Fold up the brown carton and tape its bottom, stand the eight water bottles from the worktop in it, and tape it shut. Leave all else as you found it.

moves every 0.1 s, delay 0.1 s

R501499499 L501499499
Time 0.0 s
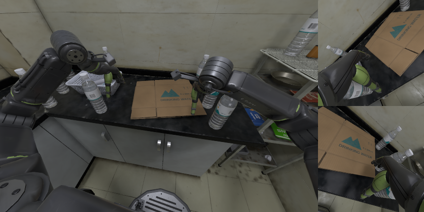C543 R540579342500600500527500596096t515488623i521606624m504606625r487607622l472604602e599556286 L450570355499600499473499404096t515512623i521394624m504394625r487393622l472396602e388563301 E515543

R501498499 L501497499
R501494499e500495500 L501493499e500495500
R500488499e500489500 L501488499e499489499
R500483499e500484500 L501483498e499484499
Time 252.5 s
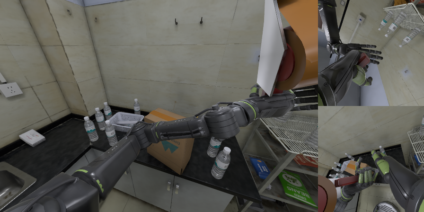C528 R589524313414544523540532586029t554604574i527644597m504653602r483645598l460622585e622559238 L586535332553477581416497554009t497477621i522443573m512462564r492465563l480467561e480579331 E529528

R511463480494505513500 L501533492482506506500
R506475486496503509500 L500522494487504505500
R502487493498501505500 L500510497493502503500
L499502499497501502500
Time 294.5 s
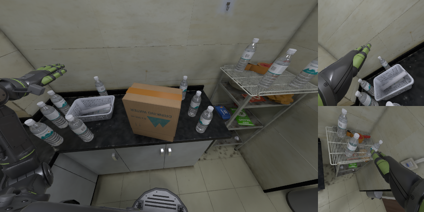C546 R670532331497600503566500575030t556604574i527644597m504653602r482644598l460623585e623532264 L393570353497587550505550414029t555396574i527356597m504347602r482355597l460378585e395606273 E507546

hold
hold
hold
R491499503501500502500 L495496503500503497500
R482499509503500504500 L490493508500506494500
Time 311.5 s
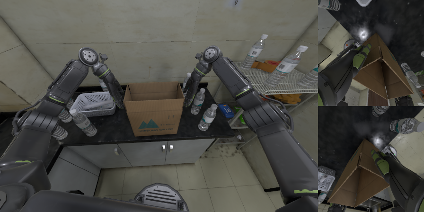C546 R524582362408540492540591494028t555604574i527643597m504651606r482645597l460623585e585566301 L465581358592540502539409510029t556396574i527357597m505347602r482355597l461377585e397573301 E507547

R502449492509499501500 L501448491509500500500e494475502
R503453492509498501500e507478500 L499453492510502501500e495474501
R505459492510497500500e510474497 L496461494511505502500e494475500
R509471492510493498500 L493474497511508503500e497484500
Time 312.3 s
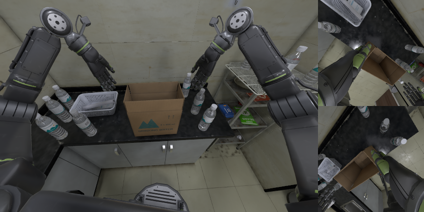C546 R532561356414548485542585532028t555604574i527643597m504651606r482645597l460623585e594555297 L457561357588547493543415470029t556396574i527357597m505347602r482355597l461377585e392560300 E507547

R522511492512481493500 L480511505512519507500
R523511492512481493500 L481511504513520508500
R522512492512481493500 L481510504513520508500
R521512492512481493500 L481510504512519507500
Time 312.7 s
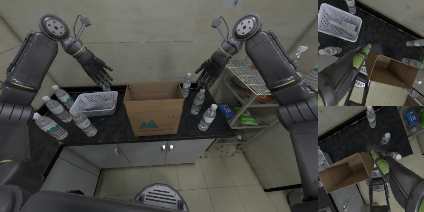C546 R542566353426561472538572558028t555604574i527643597m504651606r482645597l460623585e600557294 L448566359578559477539427443029t556396574i527357597m505347602r482355597l461377585e390561298 E507547

R521511492513481493500 L481511504512519507500
R522511492513482493500 L481511504513519507500
R521512491512482493500 L481510504513519508500
R521512491512481493500 L481510503513519508500
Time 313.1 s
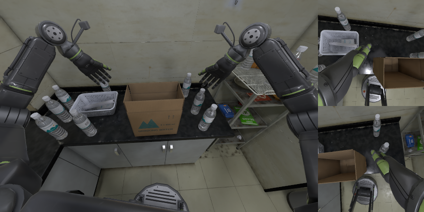C546 R551572349443574466525556579028t555604574i527643597m504651606r482645597l460623585e607560288 L438572361563571469526443422029t556396574i527357597m505347602r482355597l461377585e387562296 E507547

R521511491512481493500 L481510503512520507500
R522511491513481493500 L481511504512520507500
R521512491512481493500 L481511503513519508500
R521512491512481493500 L481511503513519508500
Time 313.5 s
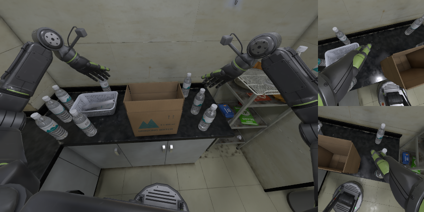C546 R561578346462586467506538592028t555604574i527643597m504651606r482645597l460623585e613563281 L429578363545583467505461408029t556396574i527357597m505347602r482355597l461377585e385563292 E507547

R521512490512482493500 L482510502512519507500
R521512490513482493500 L481511502512519507500
R521512490513481493500 L481510502513520507500
R522512490512481493500 L481511503513520508500
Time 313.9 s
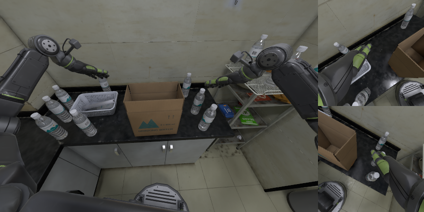C546 R570584342480595476482521596028t555604574i527643597m504651606r482645597l460623585e620566272 L420583365527592473481478404029t556396574i527357597m505347602r482355597l461377585e382564289 E507547

R522513490512482493500 L480511503512519508500
R521513490512482493500 L481511502512519507500
R521512490512481493500 L481511501513519507500
R521512490512481493500 L480511501513519507500
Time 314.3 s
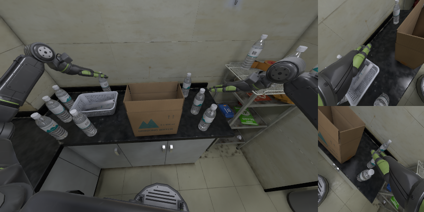C546 R580590339496599490457507590028t555604574i527643597m504651606r482645597l460623585e626568261 L411589367510598485455491411029t556396574i527357597m505347602r482355597l461377585e380566285 E507547

R521513489512482493500 L480512502512519507500
R519511490511485494500 L481512502512519507500
R515509492508488496500 L482511501512519507500
R510505496505492497500 L484509501510515506500
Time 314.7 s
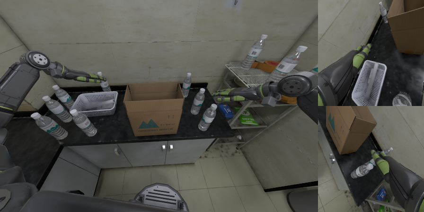C546 R588595336506600506438499578028t555604574i527643597m504651606r482645597l460623585e630568250 L402594369498600502432500427029t556396574i527357597m505347602r482355597l461377585e378567281 E507547

R504502498 L488506501507511505500
R501500499501499500500 L493503500504506503500
R500500499
R501499498500500500500 L500499499500501500500
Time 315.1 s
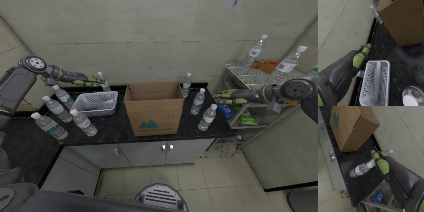C546 R589596336507599508435498576028t555604574i527643597m504651606r482645597l460623585e630568248 L398596370495599509425502434029t556396574i527357597m505347602r482355597l461377585e377567280 E507547

R500499498
R500499499
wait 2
R500500500
L501499498
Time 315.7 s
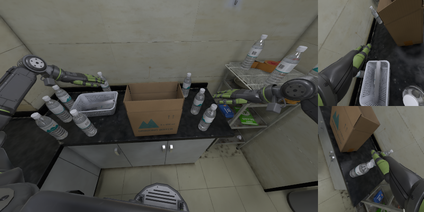C546 R589596336507599508435498576028t555604574i527643597m504651606r482645597l460623585e630568249 L398596370495599509424502435029t556396574i527357597m505347602r482355597l461377585e377568280 E507547

hold
hold
hold
L500499499 B502497504
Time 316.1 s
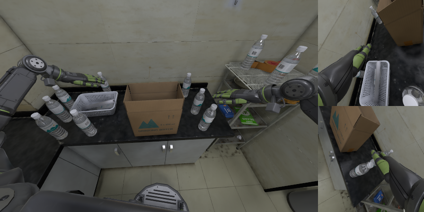C546 R589596336507599508435498576028t555604574i527643597m504651606r482645597l460623585e630568249 L398596370495599509424502435029t556396574i527357597m505347602r482355597l461377585e377568280 E507547

B506490515
B513480531
B521471546
B526463558
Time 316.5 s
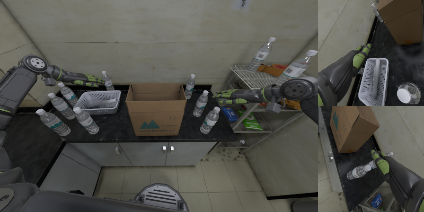C546 R590596337507599508435498576028t555604574i527643597m504651606r482645597l460623585e632568250 L399596370495599509424502435029t556396574i527357597m505347602r482355597l461377585e379568282 E507547

B530458566
B532456569
B531457568
B528462562
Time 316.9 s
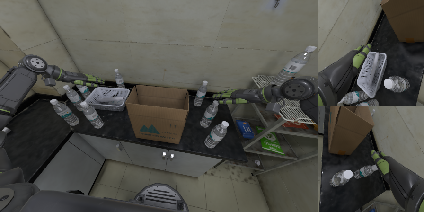C546 R589597336507599508435498576028t555604574i527643597m504651606r482645597l460623585e629568249 L398596370495599509424502435029t556396574i527357597m505347602r482355597l461377585e376568281 E507547

B524467554
B518475541
B511484526
B504494510
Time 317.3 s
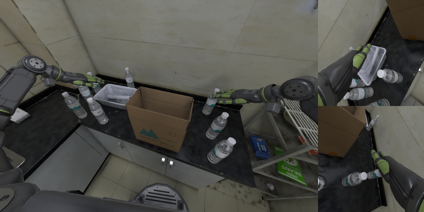C546 R589597336507599508435498576028t555604574i527643597m504651606r482645597l460623585e628568248 L397596369494599509424502435029t556396574i527357597m505347602r482355597l461377585e376567279 E507546

R497497497
hold
hold
hold
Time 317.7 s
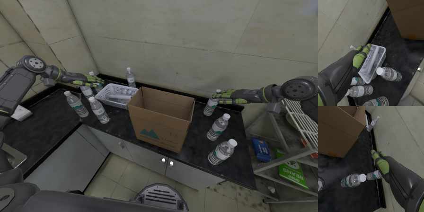C546 R590596336507599508435498576028t555604574i527643597m504651606r482645597l460623585e631568249 L398596370495599509424502435029t556396574i527357597m505347602r482355597l461377585e378567281 E507547

hold
hold
hold
hold
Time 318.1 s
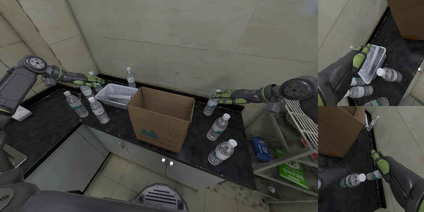C546 R589596336507599508435498576028t555604574i527643597m504651606r482645597l460623585e630568249 L398596370495599509424502435029t556396574i527357597m505347602r482355597l461377585e377568280 E507546

hold
hold
Lt512510506i499505507m500503503r500502503
Lt522536522i498515515m501514512r501526519l500511509
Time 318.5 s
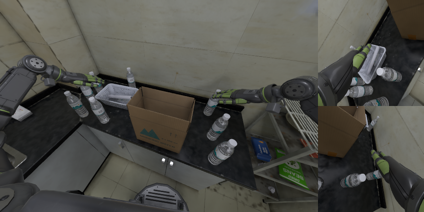C546 R589596336507599508435498576028t555604574i527643597m504651606r482645597l460623585e630568249 L398596370495599509424502435031t559398576i527358599m505348603r482356598l461377585e377568280 E507547

Lt511565540i497529523m501531520r504577517l506545520
Lt474585542i498529519m502535518r507597479l515576498
Lt445580527i499521512m501530510r506568450l517567465
Lt453551509r503524455l505536461
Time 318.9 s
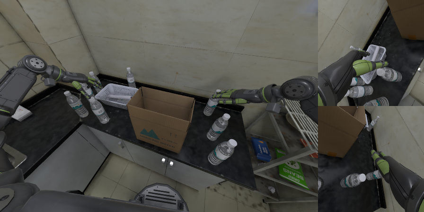C546 R589596336507599508435498576028t555604574i527643597m504651606r482645597l460623585e630568249 L398596370495599509424502435084t546487625i524390623m506387625r489457586l472455585e377568280 E507547

Lt475526498l506507478
Lt489509497m500502500l503499493
Rt501500500 Lt492503499l502499496
Rt513490505i500495506m500500499r500498502 Lr500500499l501499497
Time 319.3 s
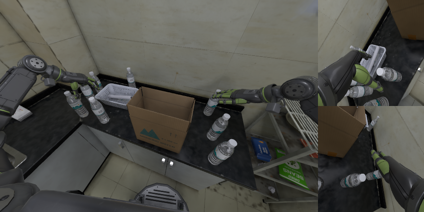C546 R589596336507599508435498576028t556604574i527643597m504651606r482645597l460623585e630568249 L398596370495599509424502435096t518512623i524396625m506394625r490460567l478461561e377568280 E507547

Rt523464523i499486515m501492507r501475517l501490509
Rt511435539i498471523m502472516r504425517l507456520
Rt474415544i498470520m502463515r507404480l516424499
Rt444420527i498478512r507430452l516433467
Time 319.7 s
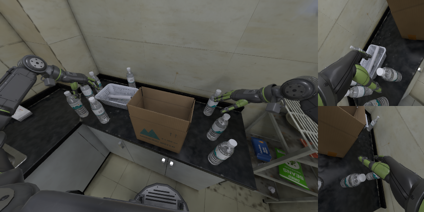C546 R589596336507599508435498576063t569540615i525616620m506621624r487566612l473574603e630568249 L398596370495599509424502435096t515512623i524396625m506394625r490460566l478461560e377568280 E507547

Rm500485502l504464458
Rt474474497r501496483l506493477
Rt492490497r500499493l504500492
Rt493496499r500500495l502501496 E498499
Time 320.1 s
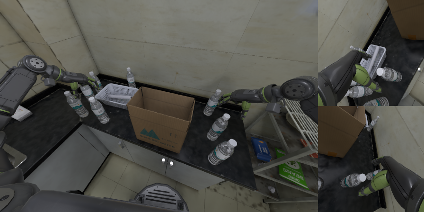C546 R589596336507599508435498576096t521489623i524606624m506607626r490540569l478539563e630568249 L398596370495599509424502435096t515512623i524396625m506394625r490460566l478461560e377568280 E507547

Rt494499500 E489494
E479489
E477488
hold
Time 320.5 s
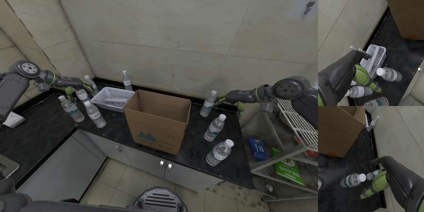C544 R582597341506599508430498572096t515488623i524606624m506607626r490540566l478539559e629569257 L389597363494599509429502430096t515512623i524396625m506394625r490460566l478461560e374568272 E503545

hold
hold
hold
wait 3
Lt500488502i500512501m500512500
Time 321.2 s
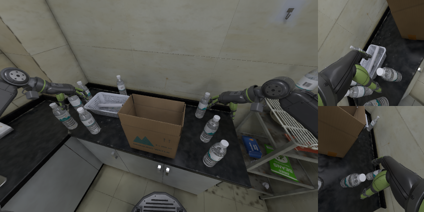C543 R579597343506599509428498570096t515488623i524606624m506607626r490540566l478539559e628569260 L386597359494599509430502428096t515512623i524396625m506394625r490460566l478461560e373568268 E502544

hold
Lt500487501i500511500m500511500
Lt500491499i500509499m500512500
Lt500492499i500510499m500512499
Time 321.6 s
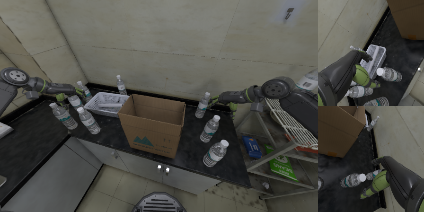C543 R579597343506599509428498570096t515488623i524606624m506607626r490540566l478539559e628569260 L386597359494599509430502428071t515496625i524411626m506409626r490460566l478461560e373568268 E502544

Lt500490500i500511500m500512500
Lt500495500i500505500m500505500
Lt500496500i500504500m500504500
Lt500497500
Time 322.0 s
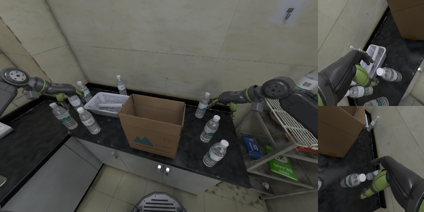C543 R579597343506599509428498570096t515488623i524606624m506607626r490540566l478539559e628569260 L386597359494599509430502428051t515487625i524422625m506421625r490460566l478461560e373568268 E502544

Lt500496500m500502500
Lt500491499i500505500m500505499r500500499l501500499
Lt500498500i500501500m500501500r501500500l501500500
Li500499500r500500501
Lr500500501
hold
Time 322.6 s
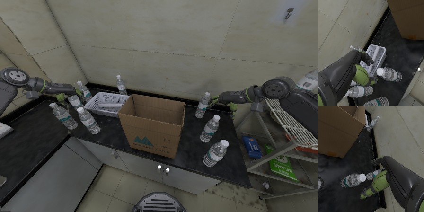C543 R579597343506599509428498570096t515488623i524606624m506607626r490540566l478539559e628569260 L386597359494599509431502428046t515484625i524423625m506423625r490460566l479461560e373568268 E502544

Lt500501500
hold
hold
hold
L500499499
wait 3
L501502498t500503500i500497500m500497500
L502506497
L502512496
